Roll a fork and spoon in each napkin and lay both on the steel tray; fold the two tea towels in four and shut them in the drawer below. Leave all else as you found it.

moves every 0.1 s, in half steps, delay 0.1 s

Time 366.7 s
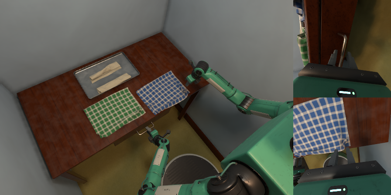C560 R596767435493599510582500557025e676737382 L523819366453557568532582453031e523738255

hold
L501498498500500500469
hold
hold
hold
hold
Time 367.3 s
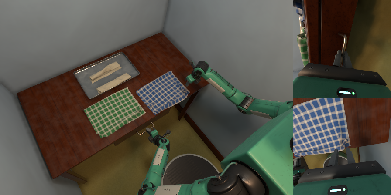C560 R596767435493599510582500557025e676737382 L523819366453557568533582453010e523738255

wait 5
L503498495
L506498492
R501498498 L511498484
L517498475
L523498467
L524498466
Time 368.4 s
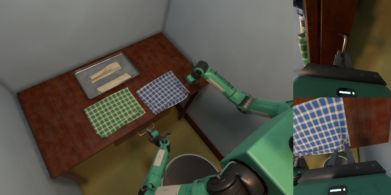C560 R596767435493599510582500557025e677737382 L524819364453557568532582454010e523738254

L524498466
L523498467
L523498467
L524498466
L524498466
